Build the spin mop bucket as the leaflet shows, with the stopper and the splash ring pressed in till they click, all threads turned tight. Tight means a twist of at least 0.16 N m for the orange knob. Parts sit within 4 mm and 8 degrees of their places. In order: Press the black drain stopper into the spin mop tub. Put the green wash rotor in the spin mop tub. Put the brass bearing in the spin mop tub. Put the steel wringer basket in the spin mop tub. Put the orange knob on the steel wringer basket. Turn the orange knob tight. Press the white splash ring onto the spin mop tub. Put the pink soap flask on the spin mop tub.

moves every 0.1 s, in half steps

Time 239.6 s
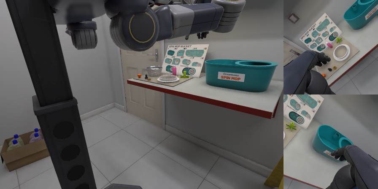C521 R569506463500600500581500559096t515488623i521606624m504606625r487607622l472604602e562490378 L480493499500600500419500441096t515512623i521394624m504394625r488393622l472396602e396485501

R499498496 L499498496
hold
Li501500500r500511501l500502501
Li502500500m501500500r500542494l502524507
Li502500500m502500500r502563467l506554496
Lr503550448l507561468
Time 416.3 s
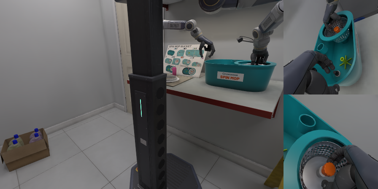C521 R668558479493600500566505575041t515519624i524575625m507574625r490539564l479539559e639470391 L611539521499600500404499528035t515478624i524428625m506428625r490460566l479461560e523480575

R500496500504454499500r500501501
R500496500502456498500r500501501e494528489
R498498500502452500500i500498500e482584475
R496498499504448501500i500499500r500500501e475608478
R496498499504442499500e478610498
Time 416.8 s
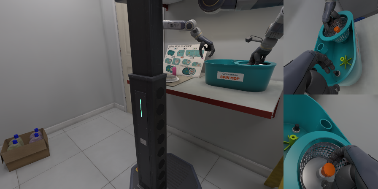C521 R669558479494600500527502596041t515519624i523575625m507574625r490540566l478539560e636481387 L611539521499600500404499528035t515478624i524428625m506428625r490460566l479461560e523480575

R496498499504426499500e491596527
R496500499504410499500
R496500499506402499500
R496498499506398499500e544496589
R496498497504398499500
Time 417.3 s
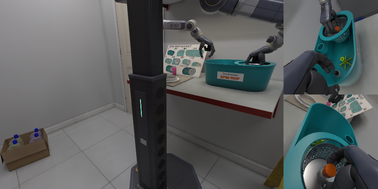C521 R669558479494600501448496585041t515519624i523574625m506575625r490540566l478539560e640494401 L611539521499600500404499528035t515478624i524428625m506428625r490460566l479461560e523480575

R498496498504400499500
R496498497506400499500e535472616
R496498497506400499500
R498496500504400499500
R496498499504406499500e503482600
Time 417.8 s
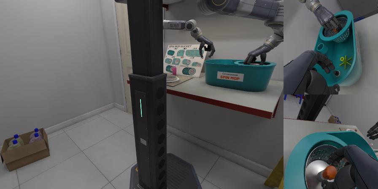C521 R669557479494600501401494508040t515519624i523574625m506575625r490540566l478539560e647489430 L611539521499600500404499528035t515478624i524428625m506428625r490460566l479461560e523480575

R496498497502440498500
hold
hold
hold
R498498500500500500500
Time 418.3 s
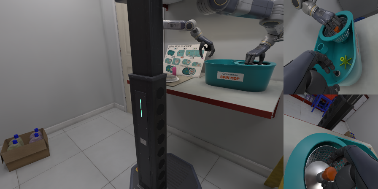C521 R669557479494600501402494482040t515519624i523574625m506575625r490540566l478539560e647487436 L611539521499600500404499528035t515478624i524428625m506428625r490460566l479461560e523480575

hold
R495498503
R495498507
R495500507
R495500503
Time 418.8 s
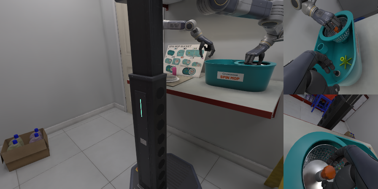C521 R669557480494600500402494481040t515519624i523574625m506575625r490540566l478539560e647487438 L611539521499600500404499528035t515478624i524428625m506428625r490460566l479461560e523480575

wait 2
Rt500504500i500495500m500496500
hold
Rt500504500i500495500m500496500
Rt500503500i500495500m500496500
Rt500503500i500495500m500496500
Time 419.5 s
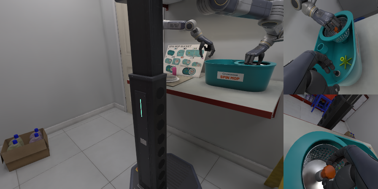C521 R669558480494600501402494481031t515523624i524568626m506569625r490540566l478539560e647487438 L611539521499600500404499528035t515478624i524428625m506428625r490460566l479461560e523480575

Rt500499500i500499500m500496500
Rt500503499i500498499m500499499
Rt500509499i500496499m500498499r500500498l501500498
R498498500t501513497i499494498m500496498r500500497
Rt501509498i499495499m500496499r500500497l501500497
R496498499498524500500t501509498i499493499m500495499r500500497
R496498499496566499500r500500497l501500497
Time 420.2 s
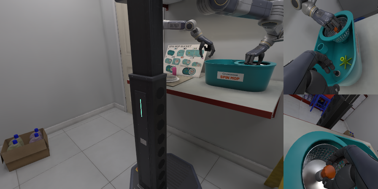C521 R669558480494600500401494488028t515525624i524567626m507569625r490540563l479539557e647487436 L611539521499600500404499528035t515478624i524428625m506428625r490460566l479461560e523480575

R496498499496594499500r500500497e499514411
R496498499494604501500t501510498m499494498r500500497l500500498
R498498500494606501500t501512498i499493498r500500497l500500498e480518389
R498498500494606499500t502513497i499492498m499493498l500500498
R498498500494606499500r499501498l500501498e464510392
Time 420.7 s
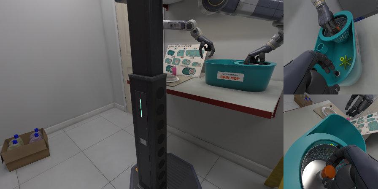C521 R669558480494600499432496574027t515525624i524566626m506568625r491540558l479539553e643492408 L611539521499600500404499528035t515478624i524428625m506428625r490460566l479461560e523480575

R498498500494606499500t502513497
R498498498496600499500e463492419
R498498498496590499500r500501499l500501499e476470439
R500500498494580499500e494442462
R498500498494568499500
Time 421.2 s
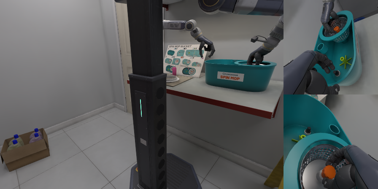C521 R669558481493600500514501599027t515525624i524566626m506568625r490541557l478541551e635486389 L611539521499600500404499528035t515478624i524428625m506428625r490460566l479461560e523480575

R498498498496556499500m500494498r500502499l500501500
R498498498496550499500e516430511
R498500498496548499500
R496500497496548499500
R496498497496550501500
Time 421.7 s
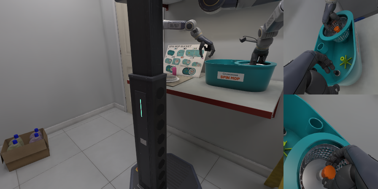C521 R669558481494600501558503581027t515525624i524566626m506568624r490543556l478542551e638472390 L611539521499600500404499528035t515478624i524428625m506428625r490460566l479461560e523479575

R496498497496552501500
R496500499494562501500e505548517
R498500500494584501500e514556539
R498498500494600499500e522554561
R498498500492606499500
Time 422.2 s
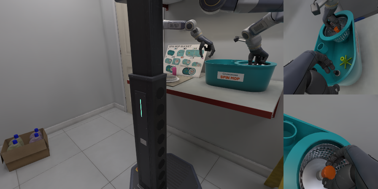C521 R669558480494600501597505526027t515524624i524566626m506567624r490543556l478542551e640485396 L611539521499600500404499528035t515478624i524428625m506428625r490460566l479461560e523480575

R498498500492606501500e528542598
R496498499493606503500
R496498499494586501500e512528585
R494498501496546501500
hold
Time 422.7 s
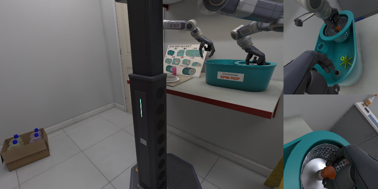C521 R669558480495600500586504449027t515524624i524565625m506567625r490543556l478542551e644494416 L611539521499600500404499528035t515478624i524428625m506428625r490460566l479461560e523479575

hold
hold
R496498501500496502500t501508498i499496499m500497499
R496498501500492502500t500501500i500499500m500499500
R496498501502488502500t500499500i500501500m500501500
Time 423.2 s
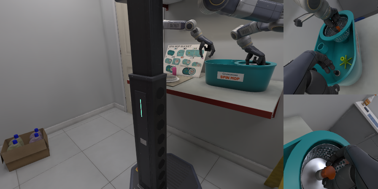C521 R669558480494600500587505450028t515524625i524566626m506568625r490543556l478542551e644493416 L611539521499600500404499528035t515478624i524428625m506428625r490460566l479461560e523479575

R496498499502484500500t500497500i500502500m500503500
R496500499502468500500t500496500i500503500m500504500
R498500502504448501500t500495500i500508500m500506500r500499502l500499501e497478457
R498498500504426501500t500497500m500504501r500499504l501498503
R498498498506410499500t500499500i499504500l501498506e483464422
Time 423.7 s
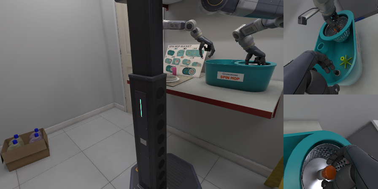C521 R669558481494600500599506488041t515519625i524574626m506574625r490542558l478541552e643489406 L611539521499600500404499528035t515478624i524428625m506428625r490460566l479461560e523480575

R496498497508402499500r500499506l500499504
R496498497506402499500e476456429
R496498499506412499500r500499505l500500502
R498498500506422501500r500500502e497430479
R498498500506432501500r500500502e510418504
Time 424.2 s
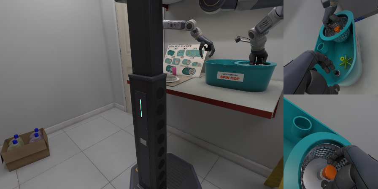C521 R668558480493600499574505567041t515519625i523575626m506575626r490541565l478540558e639475391 L611539521499600500404499528035t515478624i524428625m506428625r490460566l479461560e523480575

R500496500504444499500l501500501
R502496500504454499500
R502498500504458499500l500500501e495526491
R498498500502452498500l500499501e481582470
R496498499502446500500e476610476
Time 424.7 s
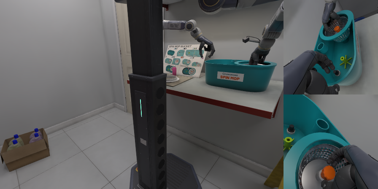C521 R669558480494600500536502593041t515519625i523575626m506575626r490541566l479539559e638474389 L611539521499600500404499528035t515478624i524428625m506428625r490460566l479461560e523480575

R496496499504442501500e478608496
R496498499504428501500e490590523
R496500499504414499500
R496500501506404499500
R496498501506400499500e542500588
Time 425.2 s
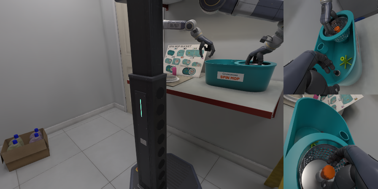C521 R669558480494600500466498594041t515519625i523575626m506575626r490541566l479539560e638494397 L611539521499600500404499528035t515478624i524428625m506428625r490460566l479461560e523479575

R496498499506398499500
R498498500506398499500
R496498499504398499500e532472619
R496498499504398499500
R498496500504400499500e509472615
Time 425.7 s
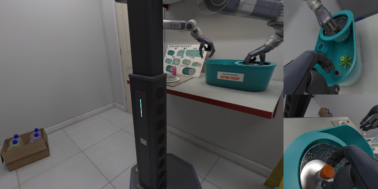C521 R669558481494600501404494526041t515519625i523575626m506575626r490541566l479539560e647489426 L611539521499600500404499528035t515478624i524428625m506428625r490460566l479461560e523480575

R496498497504402499500
R498496498504432499500
hold
hold
hold
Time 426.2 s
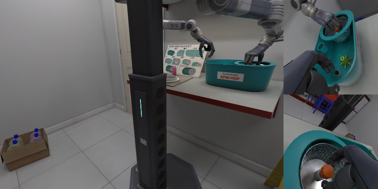C521 R669557481493600501403494478041t515519625i523575626m506575626r490541566l479539560e647487439 L611539521499600500404499528035t515478624i524428625m506428625r490460566l479461560e523480575

R496500497
hold
Rt500506500i500494500m500494500
hold
Rt500505500i500493500m500494500
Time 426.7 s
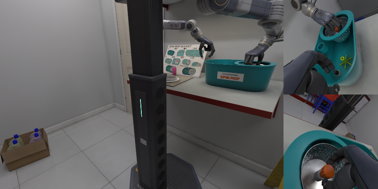C521 R669558481494600500403494479033t515523625i523570626m506570626r490541566l479539560e647487438 L611539521499600500404499528035t515478624i524428625m506428625r490460566l479461560e523480575

Rt500505500i500493500m500494500
Rt500500499i500498500m500494500
Ri500499499m500497499
Rt500507498i500494498
Rt501513498i499492498m500496498r500500497l500501498
R498498500498516500500t501513498l501500497
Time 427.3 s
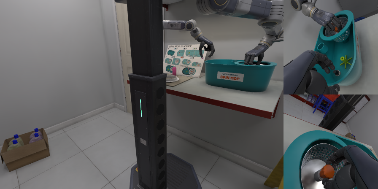C521 R668558480494600501403494479028t515524624i524568626m506566626r490541565l479539559e647487438 L611539521499600500404499528035t515478624i524428625m506428625r490460566l479461560e523480575

R498498500496556499500i499492498m500495498r500500497l501501497
R496498497494590499500r500500497l501501497e501514421
R496498497494604499500i499491498m500494498
R496498497496608499500t503514497r500500497l500500498e485516384
R496498499496608501500t504516497i498491498m500493498r500500497l500500498
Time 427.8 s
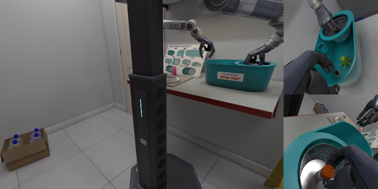C521 R669558480495600500416496553027t514525624i524567626m506566625r490541561l479540555e645490416 L611539521499600500404499528035t515478624i524428625m506428625r490460566l479461560e523479575

R496498499494606501500t504516496l500500498e464512390
R494498499494606501500r500501497l500501498
R494498499494602499500l500501498e462492412
R494498501496592499500e475470435
R494498501496584499500t504516496r499501499l500501499e491442458
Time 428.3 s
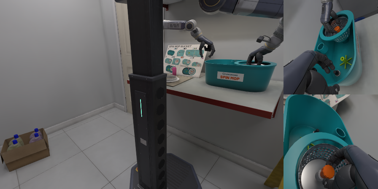C521 R669558480494600500495500600027t514524625i524567626m507565625r491541557l479541551e636489391 L611539521499600500404499528035t515478624i524428625m506428625r490460566l479461560e523480575

R494498501496572499500
R494500501496560499500
R494500501496554501500e513446508
R494498501496552501500e510472512
R491498503496552499500
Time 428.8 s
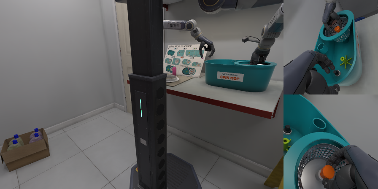C521 R669558480493600500551503586027t514524625i523566626m506565625r490542556l478542551e637475388 L611539521499600500404499528035t515478624i524428625m506428625r490460566l479461560e523479575

R491498503496552499500
R493500503496552499500
R496500501494568499500
R498498502492588501500t505517496i499492498m499495498r500501499e515560545
R497498504492600501500
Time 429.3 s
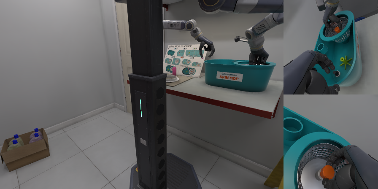C521 R668558480493600501591506541027t515524625i523566626m506564625r490542556l478542551e637486392 L611539521499600500404499528035t515478624i524428625m506428625r490460566l479461560e523480575

R499498504492604501500e529548592
R497498504492606501500
R498498502490606500500e522536609
R496498499492580501500
R496498501494536499500m500497499
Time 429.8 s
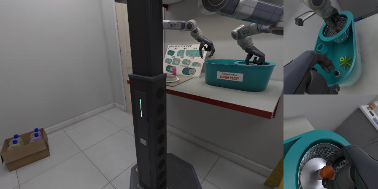C521 R669558480494600501588506453027t515523625i524566625m506564624r490543556l478542551e643497414 L611539521499600500404499528035t515478624i524428625m506428625r490460566l479461560e523480575

R496498499
hold
R496498499500500502500t503517496
R498498500500498502500t501508498i500496499m500498499
R498498500500496502500t499500500i499500500m500501500
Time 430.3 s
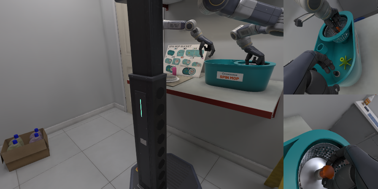C521 R669558480494600500586505450027t516523625i524566626m506564625r490543556l478542551e643498416 L611539521499600500404499528035t515478624i524428625m506428625r490460566l479461560e523480575

R498498500500492500500t500498500i500501500m500502500
R496498499500488500500t500497500i500503500m500503500
R496498499502476500500t500496500i500504500m500504500
R498498502504456501500t500495500i500507500m500507501r500499502l500499502e498482463
R498498500504434501500t500498500i500505500r500499504l500499503
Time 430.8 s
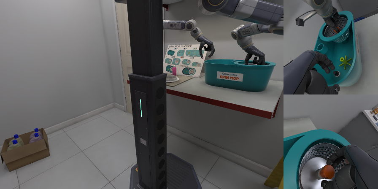C521 R668558481494600501595506469038t516518625i524572626m506570625r490542556l478542551e642495411 L611539521499600500404499528035t515478624i524428625m506428625r490460566l479461560e523480575

R498498498504416499500t500500499m501504500r500497505l501498506e486466425
R496498497506406499500r500499506l500499504
R496498499506402501500t499501500r500500504l500500503e477456423
R498498502506408499500m500501500r500501503l500500502e483446442
R498498502506418499500r500500502
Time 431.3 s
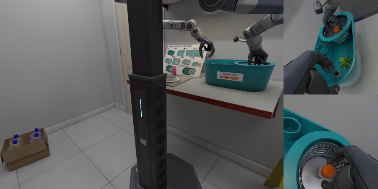C521 R668558481494600499586505550041t515519625i524575626m506574625r490541564l478540557e638484392 L611539521499600500404499528035t515478624i524428625m506428625r490460566l479461560e523479575

R498500502506426501500r500500502e504424487
R498498502506436501500l501500501
R502496500504448499500r500500501
R502496500504452499500
R500498500504450501500l500499501e488552486
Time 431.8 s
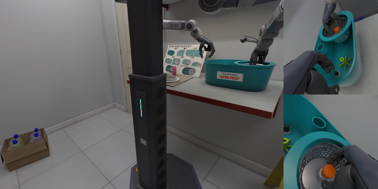C521 R669558481494600500545503589041t515519625i524575626m506574625r490541566l479540559e638472390 L611539521499600500404499528035t515478624i524428625m506428625r490460566l479461560e523480575

R496498501504446501500e478596484
R494498499504442499500e482594499
R496498499504430499500e494576523
R498498502504416499500
R497498504504406499500
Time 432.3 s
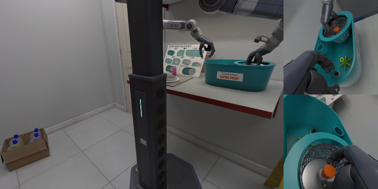C521 R669558481494600500485499599041t515519625i524575626m506574625r490541566l478539560e636492393 L611539521499600500404499528035t515478624i524428625m506428625r490460566l479461560e523479575

R498500502506400499500e540504588
R496500501506400499500
R496496499506400499500
R496498499504400499500e531474617
R496498499504402499500
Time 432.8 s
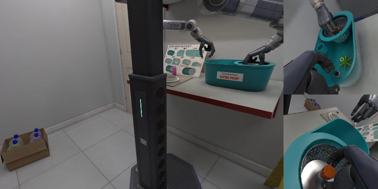C521 R668558481494600501412494547041t515519625i524575626m506574625r490541566l478539560e645491419 L611539521499600500404499528035t515478624i524428625m506428625r490460566l479461560e523479575

R498496500504402499500e510476617
R496498499504402499500
R498498500502430498500
R498498500500470498500
hold
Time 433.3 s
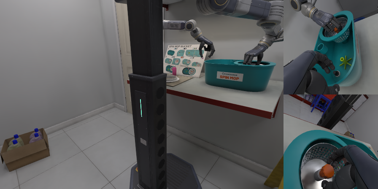C521 R668558482494600500402494481041t515519625i524575626m506574625r490541566l479539560e646487439 L611539521499600500404499528035t515478624i524428625m506428625r490460566l479461560e523479575

R497498495500500500500
hold
Rt500503500i500497500m500499501 Lt500499500m500501500
Rt500506500i500494500m500495501 Lt500496500i500504500m500504500
Ri500494500m500495500
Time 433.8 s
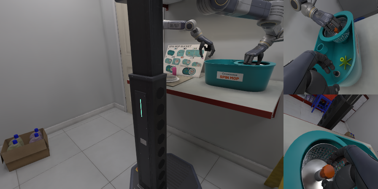C521 R669558482494600500402494481036t515521625i524572626m506573626r490541566l478539560e646487439 L611539521499600500404499528033t515477624i524428625m506429625r490460566l479461560e523480575

Rt500506500i500494500m500494500 Lt500496500i500504500m500504500
Rt500502500m500494500 Lt500497500i500504500m500504500
Rt500500499i500499500m500494500 Lt500497500i500504500
Rt500505499i500496499m500498499 Lt499500500i499500500m501500500
Rt502519495i499490497m500493496r500500498l500500498 Lt500491498i499504499m500504499r500500498l500500498
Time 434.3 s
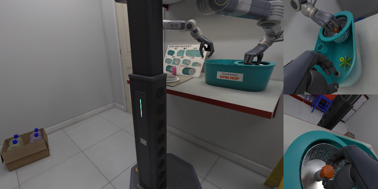C521 R668558482494600500402494481029t515523625i524568626m506567626r490541566l479539560e646487439 L611539521499600500404499528023t515472624i524434625m506435625r490460566l479461560e523480575

Rt503528492i498486496m499489495r500500497l501500497 Lt500501500i500499500m500499500r499500500l500500499
Lt501492498i500504499m500504499r500500499l500500499
Rt503525492r500500497l501501497 Lt500504501i500498501m500499501r500500501l500500501
Rt503525492i498486496r500500497 Lt500494499i500502500m500503499r500500499l500500499
Rt503526492i498485496m500489496l501501498 Lt499504502i500498501m500499501r499500500l501500500
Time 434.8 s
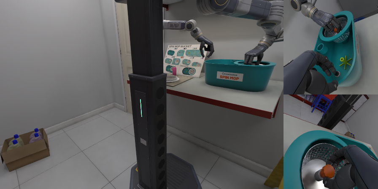C521 R669558482494600500402494481026t514526624i524568626m506566625r490541561l479540555e646487439 L611539521499600500404499528017t515468623i523435625m506437625r490460565l478461559e523480575

R496498499498530500500t504526491m500488495r500500497l500500498 L498512502t500498500i500501500m500501500r500500501
R496498497496574499500t504527491l500500498e504508438 L499532506500500498500t500504501m500498501l500500501
R496498497496598499500t504529490i498484495m500487495r500501497l500500498 L499542506
R496500497494604501500l500501498e488518390 L497542504
R496498497494606501500t505533487i497482494m500485494 L496536501
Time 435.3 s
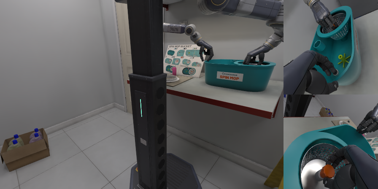C521 R669558481494600500410495544026t513526624i524567626m506566625r490541558l479540552e646490420 L611547522500600500404500528019t515470624i523436625m506436625r490460566l478461560e522484574

R496498499494606501500t506534487i497482494r499501498e470514387 L498530502
R496498499496606499500l500501499 L496520499
R494498499494604499500r500501499e462498404
R494498501496596499500r500501499
R494498501496586499500e483460446
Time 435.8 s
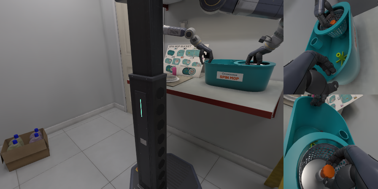C521 R669558481494600500485499599025t513526625i524567625m507566625r490542556l478542551e637491393 L611552522500600500404500528020t515471624i523436625m506435625r490460566l478461560e522487573

R496498501496578499500t507535486e499436469 L498500502
R496498501496566499500
R496498501496556499500
R496498501496550501500
R493500503496550501500e510474512
